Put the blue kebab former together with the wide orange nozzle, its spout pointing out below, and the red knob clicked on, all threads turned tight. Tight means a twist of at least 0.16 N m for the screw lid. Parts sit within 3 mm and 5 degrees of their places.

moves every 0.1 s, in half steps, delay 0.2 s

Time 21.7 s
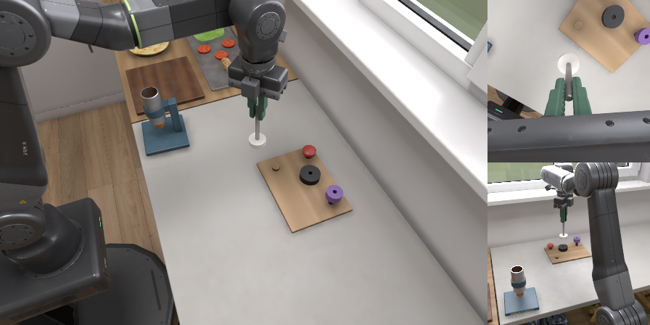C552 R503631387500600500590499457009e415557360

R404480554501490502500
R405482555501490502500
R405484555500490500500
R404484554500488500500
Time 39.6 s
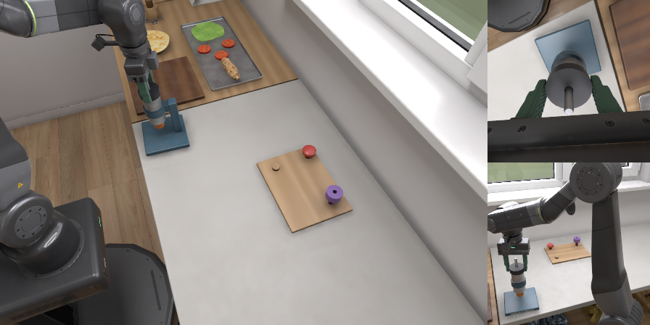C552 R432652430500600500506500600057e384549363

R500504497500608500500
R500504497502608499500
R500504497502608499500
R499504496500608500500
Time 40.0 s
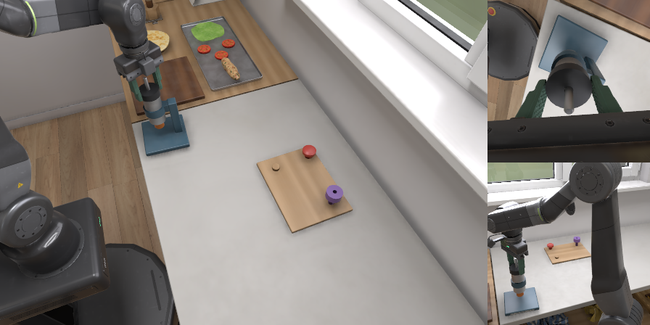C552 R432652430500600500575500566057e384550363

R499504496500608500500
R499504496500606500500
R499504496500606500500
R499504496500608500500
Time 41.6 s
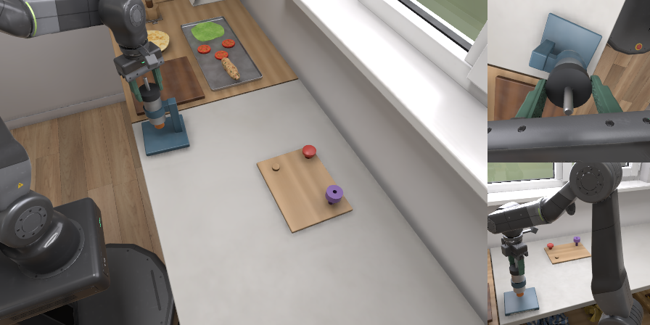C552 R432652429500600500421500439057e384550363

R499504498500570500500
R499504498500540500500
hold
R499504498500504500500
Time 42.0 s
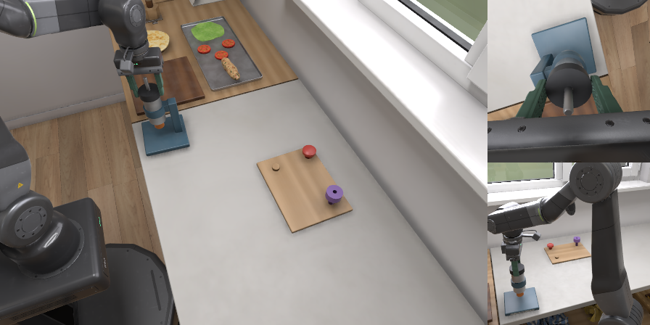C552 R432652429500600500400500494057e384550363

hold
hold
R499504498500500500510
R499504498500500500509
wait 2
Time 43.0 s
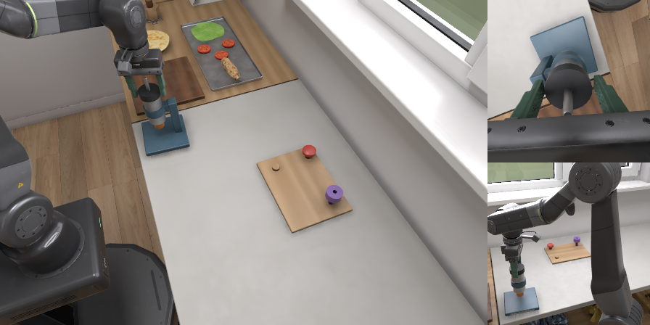C552 R432653429500600500400500497066e384550364

R499498498500412500500
R499498498500394500500
R500500497500390500500
R500500497500390500500
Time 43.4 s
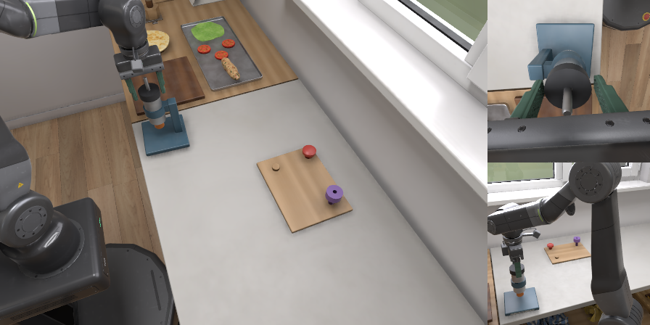C552 R432653429500600500411500454066e384550364

R500500497500390500500
R499498498500390500500
R500498500500390500500
R502498499500390500500
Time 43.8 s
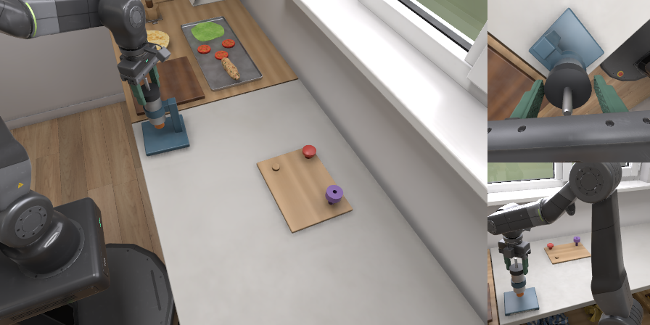C552 R432653429500600500474500403066e384550364

R500500497500390500500
R499500498500390500500
R499500498500390500500
R500500497499390498500
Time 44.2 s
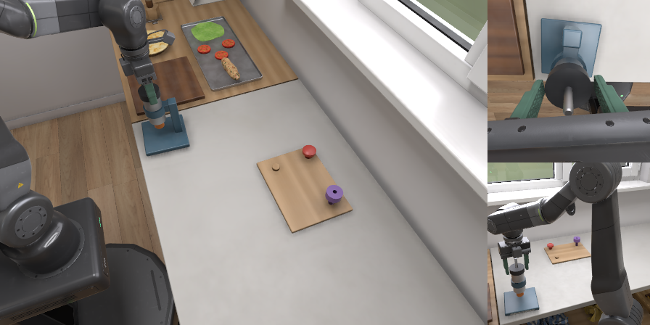C552 R432653429500600500554500416066e384550363

R500498497499390498500
R499498498500390500500
R499498498500392500500
R500500497500408500500
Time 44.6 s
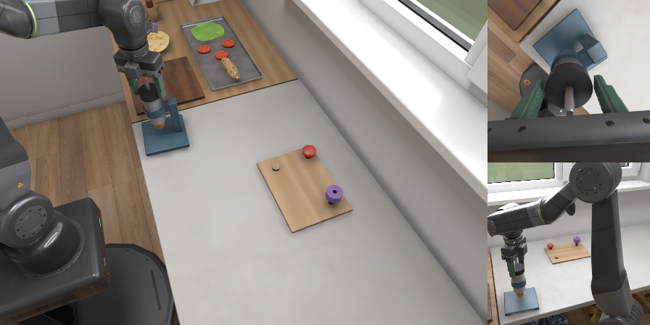C552 R432653429500600500599500483066e384550364

R500500497500430500500
R502500499500452500500
R500498500500470500500
R499498498500486500500
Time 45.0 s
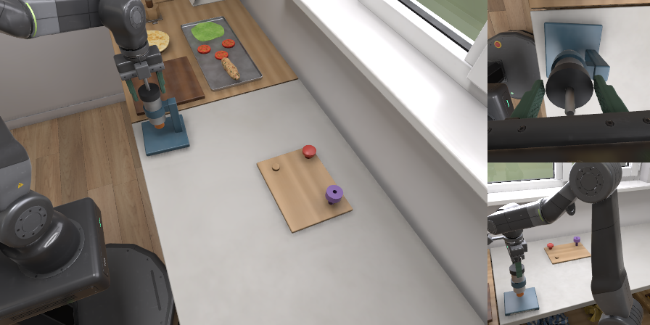C552 R432653429500600500590500544066e384550364

hold
hold
R500500497500500500485
hold
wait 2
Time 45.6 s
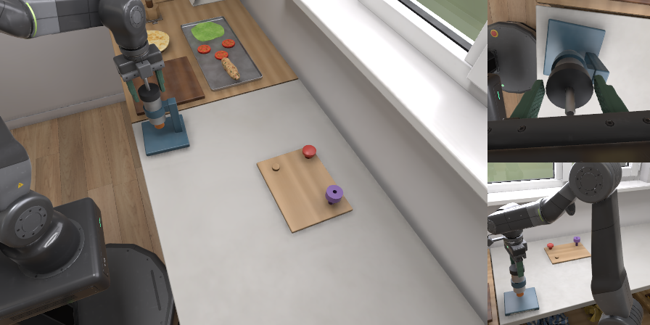C552 R432653429500600500585500553066e384550364

R499498498
hold
R499498498500508500500
R499498498500546500490
R499500498500586500500
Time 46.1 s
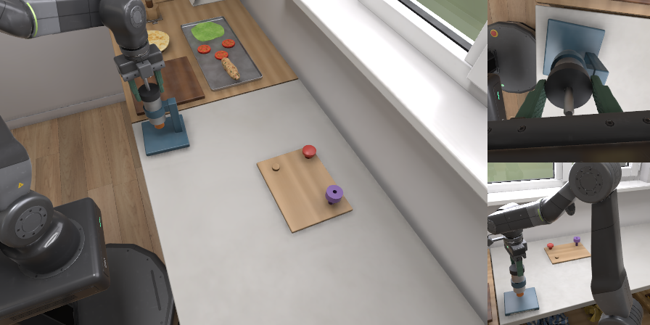C552 R432653429500600500585500553057e384550364

R499500498500604500500
R499500498500606500500
R499500498500608500500
R499500498500608500500
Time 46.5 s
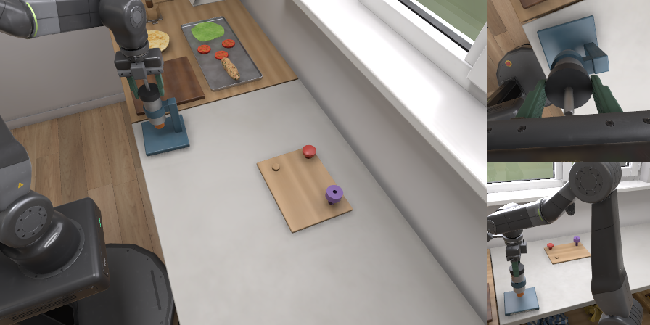C552 R432653429500600500600500502057e384550364

R499500498500608500500
R499500498500608500500
R499500498500608500500
R499500498500608500500
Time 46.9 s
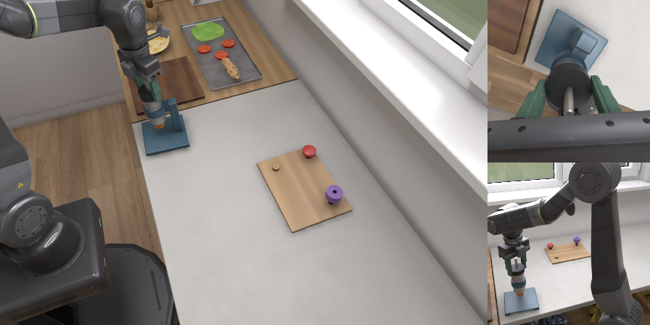C552 R432653429500600500570500429057e384550364

R500500497500608500500
R500500497500608500500
R500500497500608500500
R500500497500608500500
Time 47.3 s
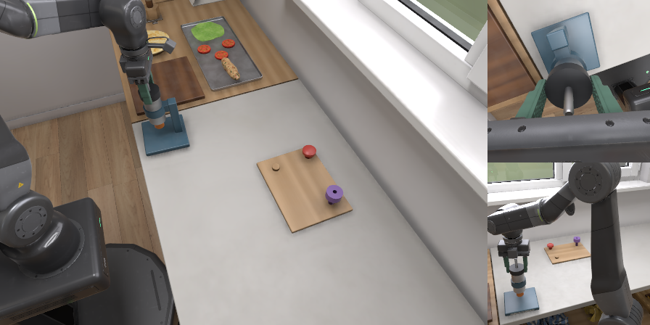C552 R432653430500600500496500400057e384550364

R500500497500606500500
R500500497500606500500
R499500496500608500500
R499500496500602500500
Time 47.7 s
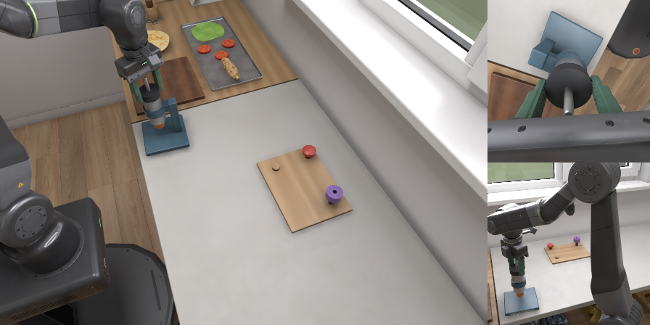C552 R432653430500600500425500434057e384550364

R499500496500564500500
hold
hold
hold
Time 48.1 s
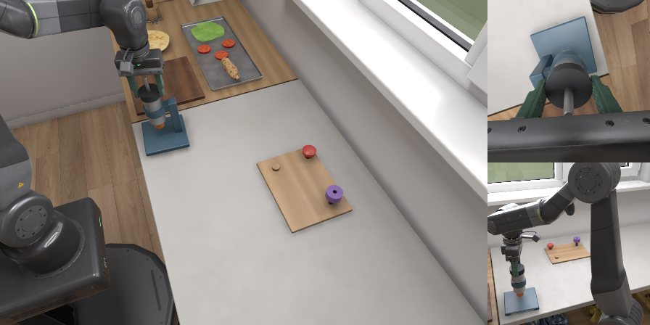C552 R432654430500600500400500496057e384550364

R499498496500500500510
R499498496500500500509
hold
hold
R499500498500474500500
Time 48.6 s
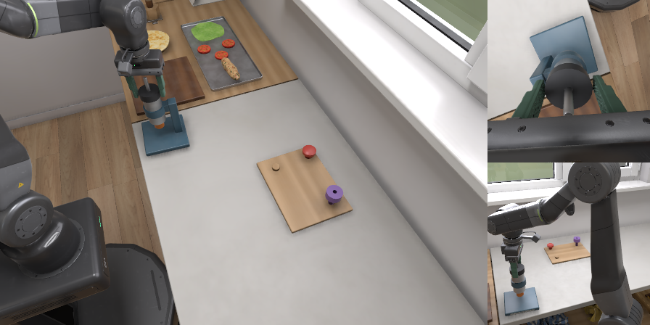C552 R432654429500600500400500497066e384550364

R500500500500430500500
R500498500500400500500
R500498497500390500500
R500500497500390500500
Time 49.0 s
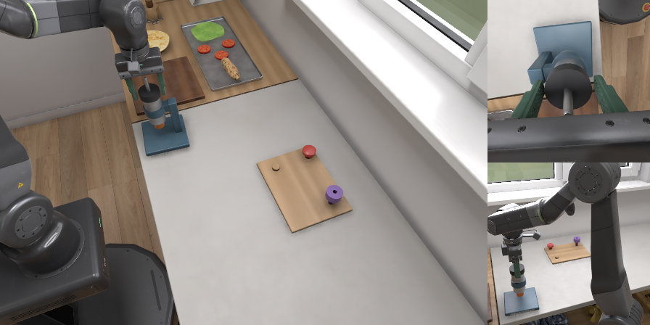C552 R432654429500600500407500464066e384550364

R499500498500390500500
R499498498500390500500
R500498497500390500500
R500500497500390500500
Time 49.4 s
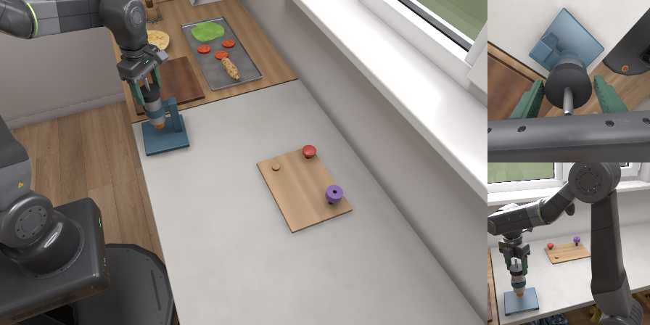C552 R432654429500600500464500407066e384550364

R499500498500390500500
R499498498500390500500
R500498497500390500500
R502498499500390500500
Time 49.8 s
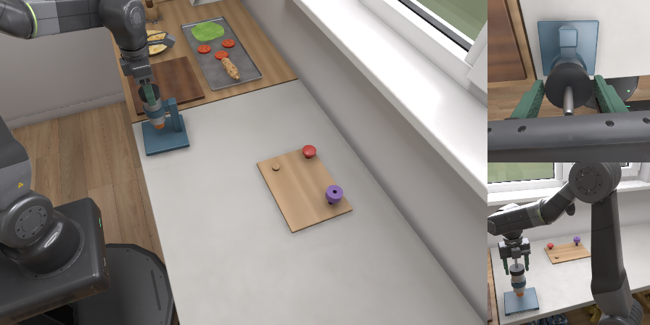C552 R432654429500600500545500411066e384550364

R500500500500390500500
R499500498500390500500
R500500497500390500500
R500498497500400500500
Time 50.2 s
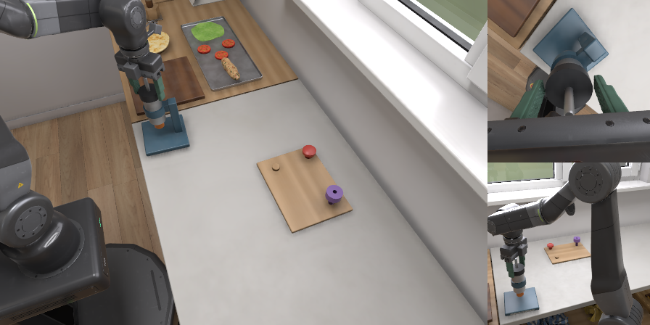C552 R432654430500600500596500473066e384550364

R499498498500418500500
R499498498500440500500
R500500497500460500500
R500500497500478500500
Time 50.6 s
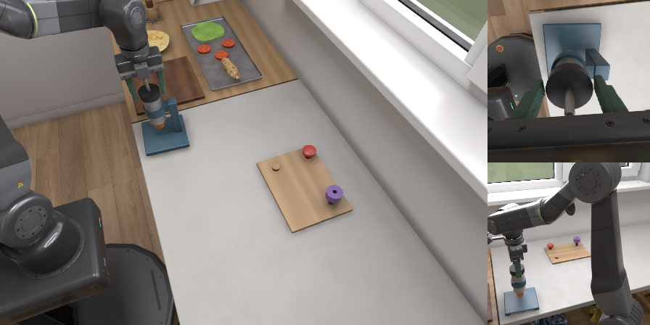C552 R432653429500600500591500540066e384550364

hold
hold
R500498500500500500488
hold
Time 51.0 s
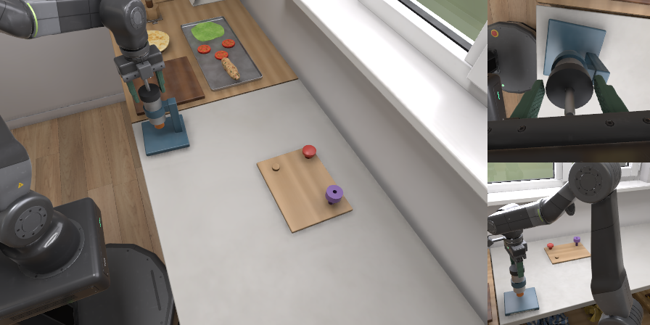C552 R432654429500600500585500553066e384550364

hold
hold
R500500497502508499500
R500500497502546499495
R500500497500586500500
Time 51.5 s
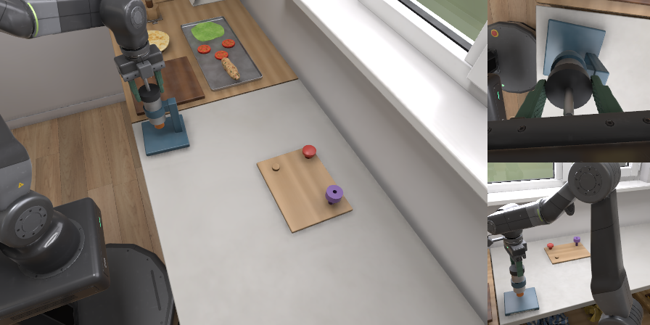C552 R432653430500600500585500553057e384550364

R497500497500604500500
R497500497500608500500
R497500497500608500500
R499500496500608500500
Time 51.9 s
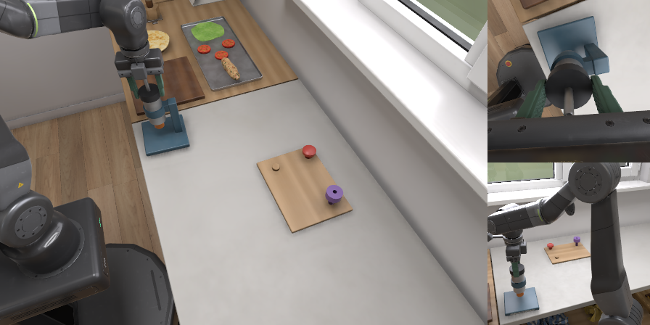C552 R432654430500600500600500502057e384550364

R497500497500608500500
R497500497500608500500
R497500497500608500500
R497500497500608500500
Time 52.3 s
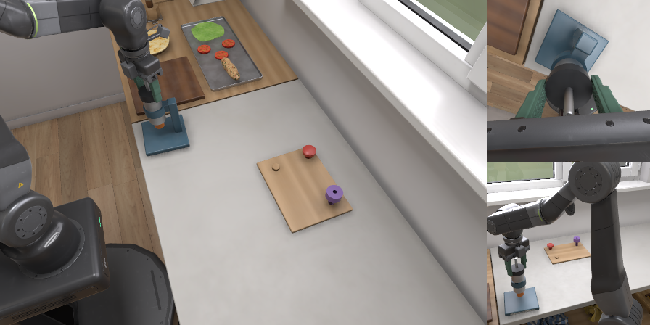C552 R432654430500600500570500429057e384550364

R497500497500608500500
R497500497500608500500
R497500497500608500500
R497500497500608500500
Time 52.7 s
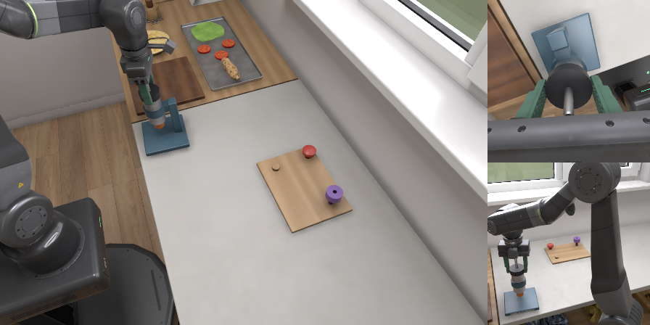C552 R432654430500600500496500400057e384550364

R497500497500608500500
R499500498500606500500
R499500498500590500500
R499500498500572500500
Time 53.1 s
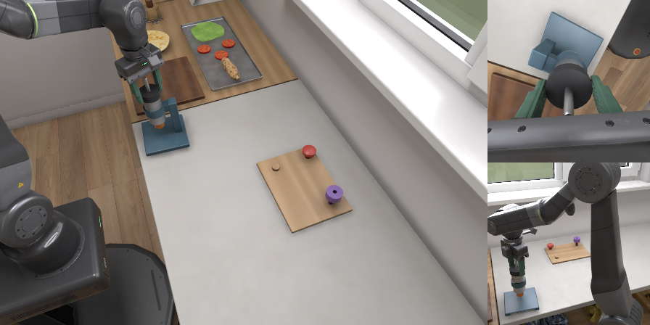C552 R432654429500600500425500434057e384550364

R499500498500558500500
R499500498500546500500
R499500498500528500500
hold
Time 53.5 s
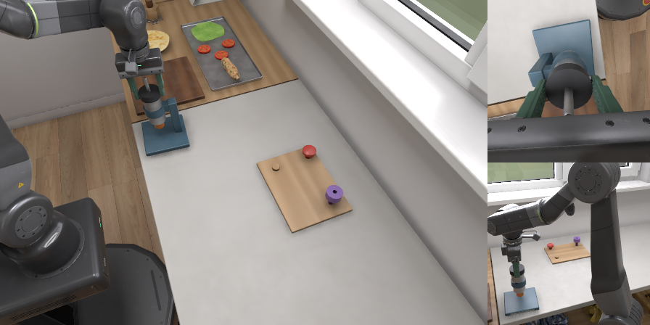C552 R432654430500600500401500485057e384550364

hold
R499498496502512499500
R499498496502524499500
R497498497500530500500
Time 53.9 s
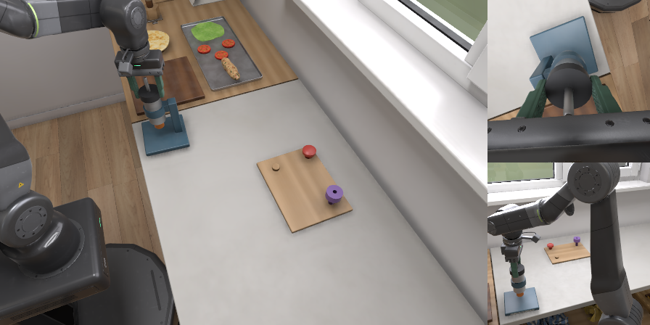C552 R432654430500600499400500497056e384550364

R499498498500530500500
R500500500500520500500
R499500498
hold
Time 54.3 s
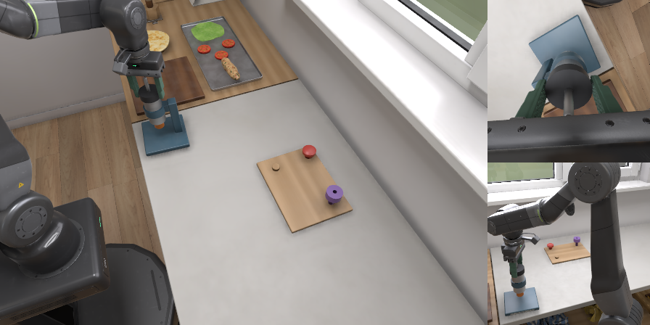C552 R432654429500600500401500513057e384550364

hold
R499500498502504499513
hold
R499500498500504500500
hold
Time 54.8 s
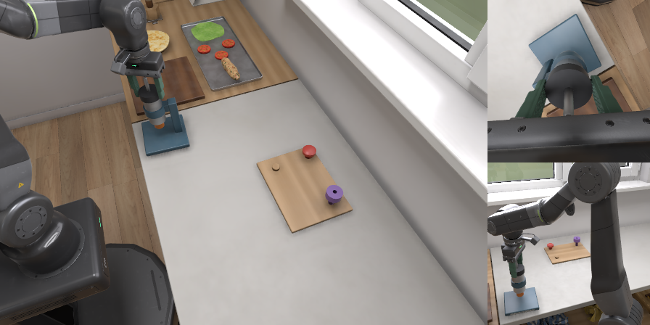C552 R432654429500600500401500516057e384550364

hold
R500498497
hold
hold
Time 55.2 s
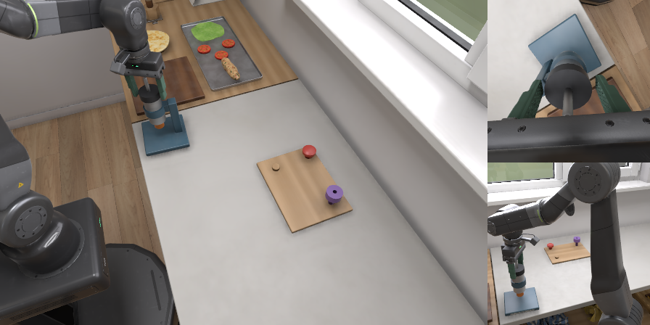C552 R432654429500600500401500517070e384550364

hold
R499476498500496500500
R499450498500492500500
R499426498500488500500
R503416497500484500494
R519428495500478500500
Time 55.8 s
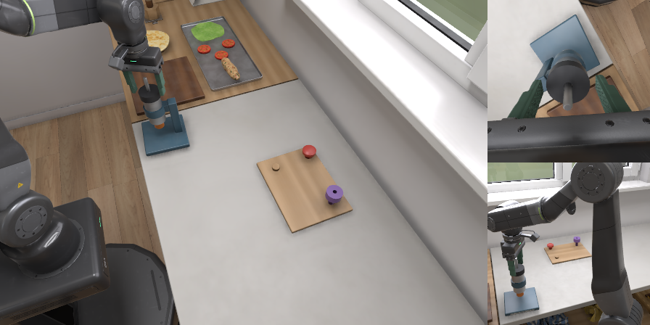C552 R432649429500600500401500514070e383549362

R539452491500470500500
R568480485500470500500
R593500480500472500500
R604516478500476500500
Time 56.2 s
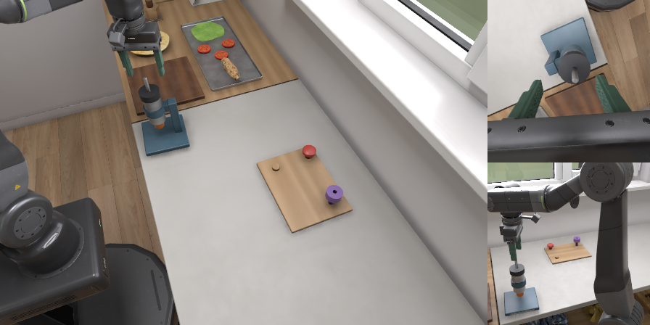C552 R436634429500600500400500497068e382548358

R607522479500480500500
R606526477500482500500
R606530477499484498500
R604532478500488497500
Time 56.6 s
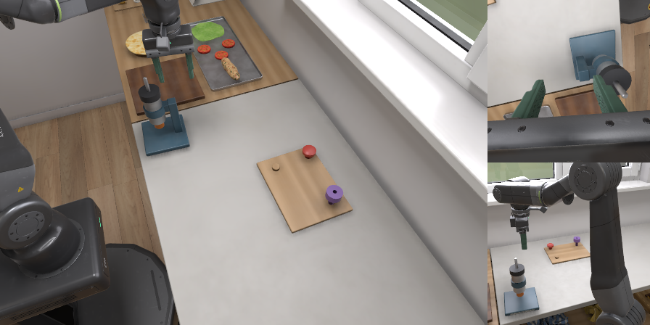C552 R457636424500600500402500479064e392551364

R603532477502488499500
R603532477500488500500
R603534477499488498500
R601536478500488497500
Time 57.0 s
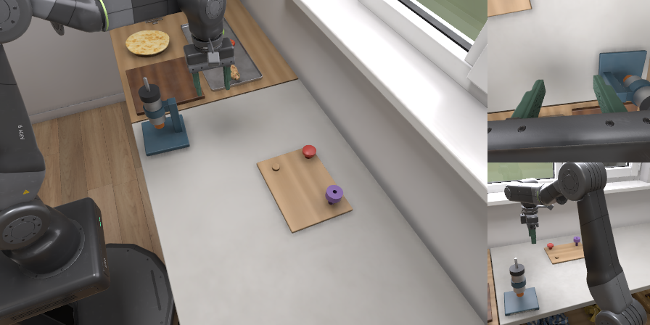C552 R480643420499600500405500468064e407557371

R600538479500486497500
R599540478502486499500
R599542478500486500500
R597544479499484498500
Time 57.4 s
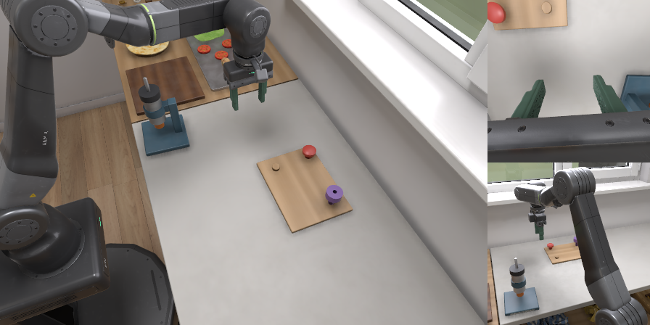C552 R503651415500600500409500459064e423566376

R596548480500482497500
R593554480502480499500
R588560481502478499500
R578568485500474497500
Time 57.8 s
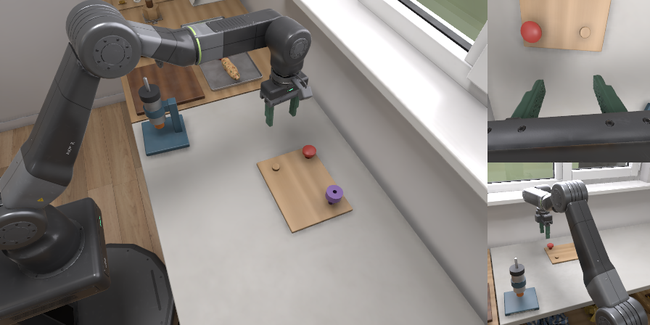C552 R525661411500600500414500448064e440580379

R564570486499472498500
R539560491500476500500
R517544496502482499500
R503522497
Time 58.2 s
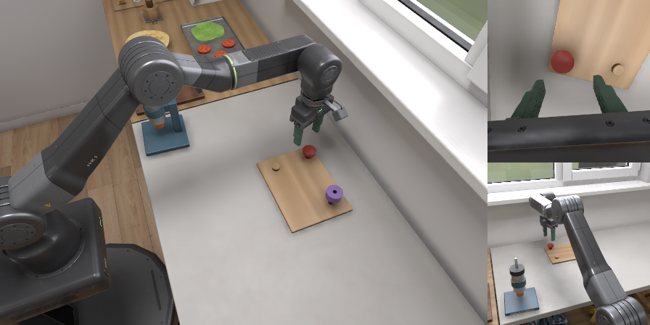C552 R542676407500600500426499433064e455599381

hold
hold
hold
hold
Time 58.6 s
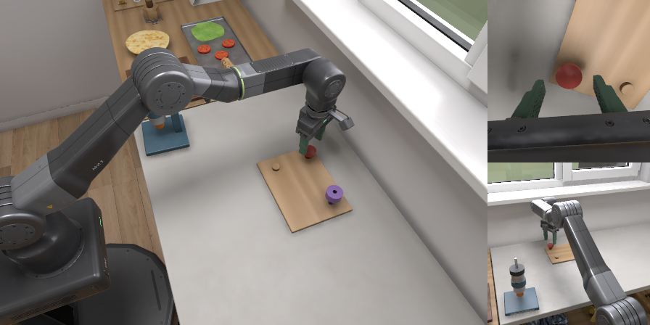C552 R545683407500600500431500427064e458603381

hold
R497498500
hold
R497498500
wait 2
R497510500
R499524498
R499532498
R499532498
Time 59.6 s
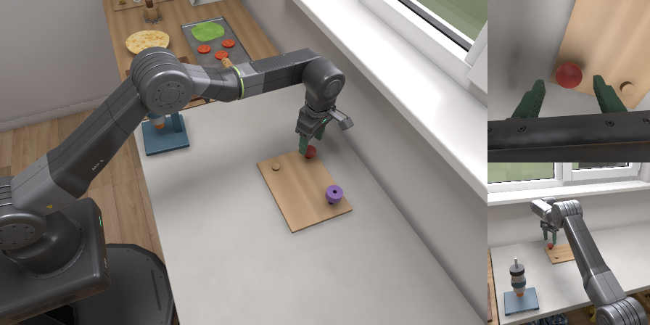C552 R544683407500600500431500427064e457603381

R499528498500498500500
R499520498
R499510498
hold
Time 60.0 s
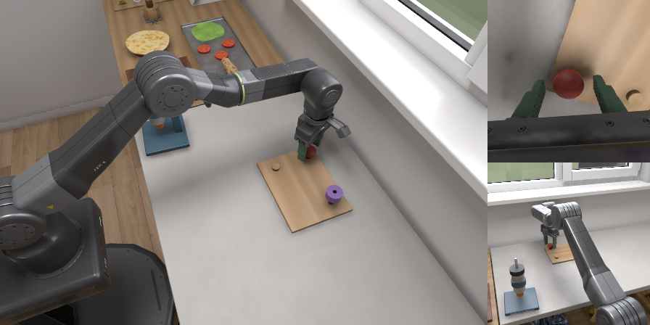C552 R544690407500600500432500427064e459605382

hold
R497498500500500500464
hold
hold
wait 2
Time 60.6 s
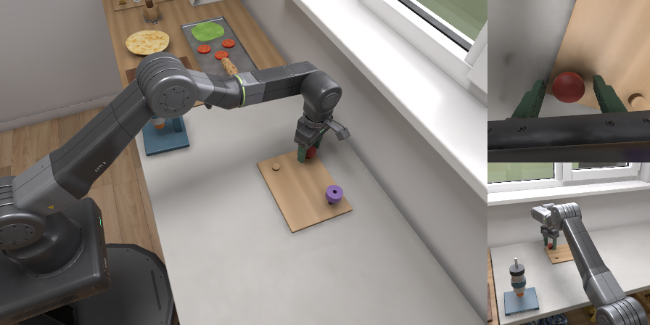C552 R544692407500600500432500427064e459606382

hold
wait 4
R499476498500498500500
R497452500500494500500
R490426500500490500500
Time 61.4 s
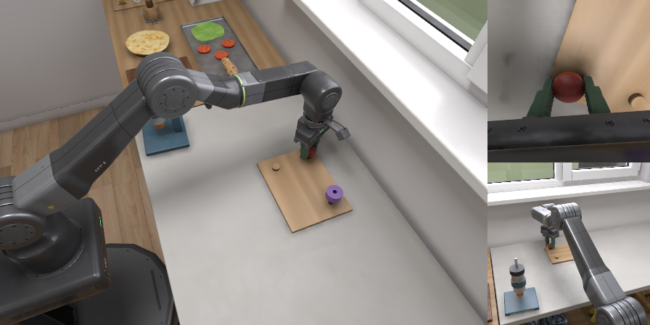C552 R544692407500600500432500427038e459606382

R481412503500486500500
R471402506500484500500
R457404507500484500500
R444412510500484500500
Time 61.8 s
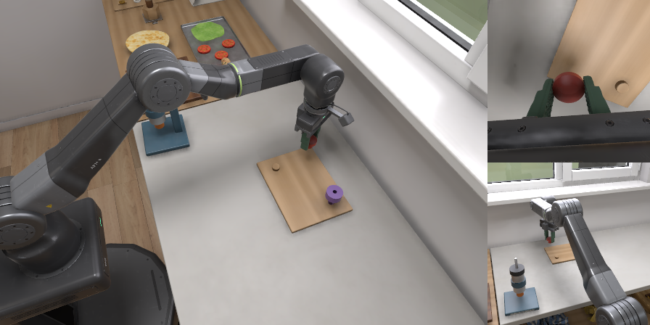C552 R542678407500600500437500422038e455599381

R434418511500484500500
R425428513500484500500
R416434515498484501500
R410442517498486501500
